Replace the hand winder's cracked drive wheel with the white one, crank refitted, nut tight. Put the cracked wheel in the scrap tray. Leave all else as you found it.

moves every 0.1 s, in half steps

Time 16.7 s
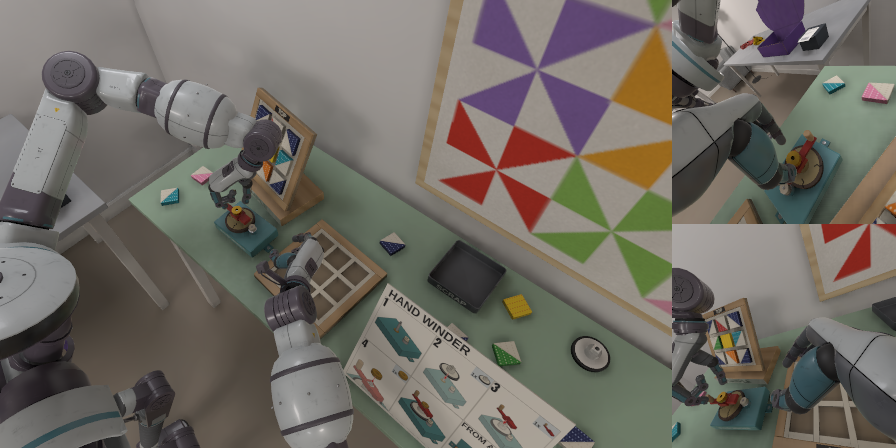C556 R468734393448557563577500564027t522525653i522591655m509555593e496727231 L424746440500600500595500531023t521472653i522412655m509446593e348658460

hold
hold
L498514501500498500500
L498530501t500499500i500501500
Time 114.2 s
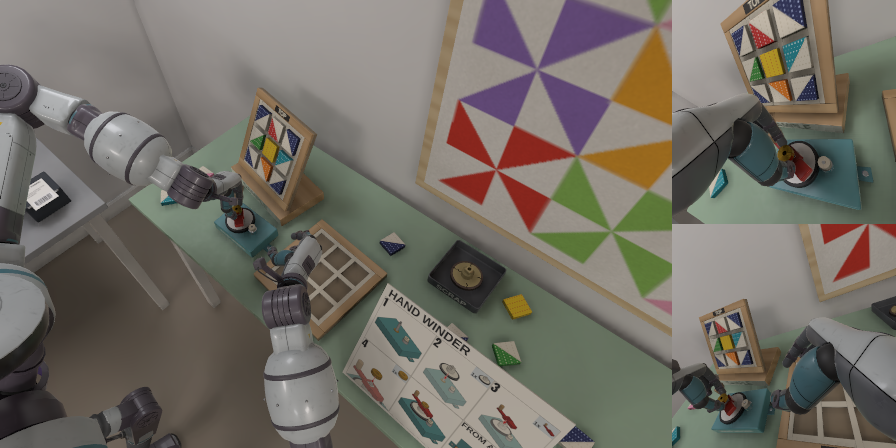C556 R467734395449557564578501562028t521524653i522591655m509554592e483762244 L423752440501600499483500401014t521466653i523418655m509446593e315661451

Lt500497499i500506498
Lt501490498i502512497m500500496
L500500500501506502500t501484496i503518495
L500500500501526502500m500500496
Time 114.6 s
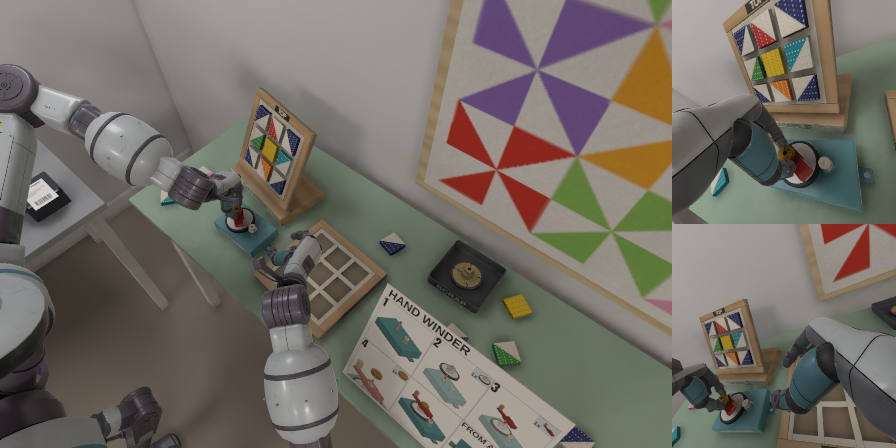C556 R467734395449557564578501562028t521524653i522591655m509554592e483762244 L423752440500600500482500402012t522465653i524420655m509445590e315660451

L499500498500550500500t501484496i502518495m500500496
L500498500499576498500m500500496e408544513
L498500501499592498500m500500496e395540506
L498500501499590498500m500500496e410510494
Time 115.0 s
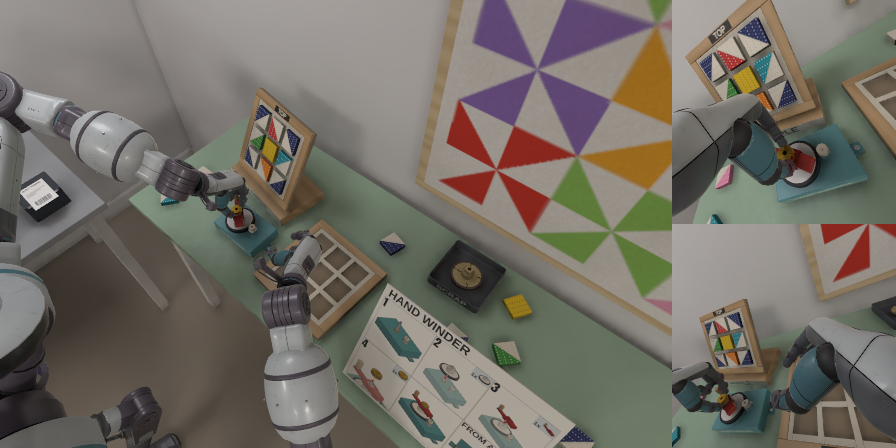C556 R466734395449557564578501562028t521524653i522591655m509554592e483762244 L423752440499600500437500422011t521464653i523420655m509445585e300666452

L499498498499580498500e437484484
L499500498498572499500m500500496
L500500500498566499500
L498500501498560499500e476506497
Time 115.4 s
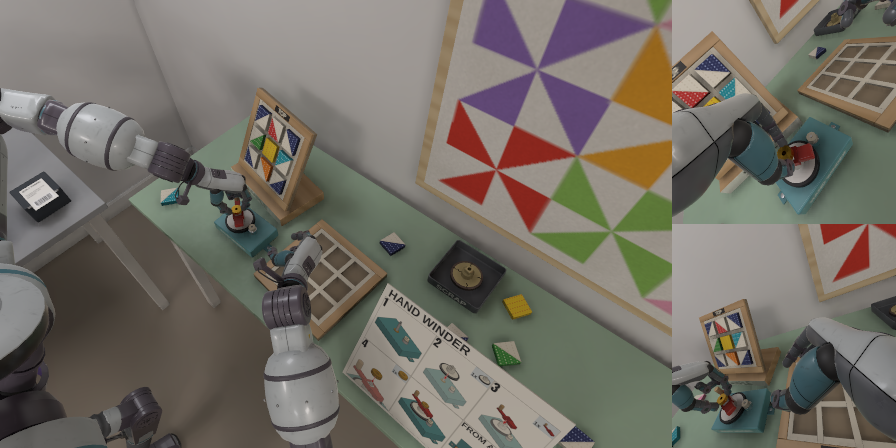C556 R467734394449557564578501562028t521524653i522591655m509554592e483762244 L423752440499600501406500466011t521464653i523420655m509445580e290665450

L498500501498558499500m500499498
L500500500498558501500
L501500502498558501500
L501500502498556499500
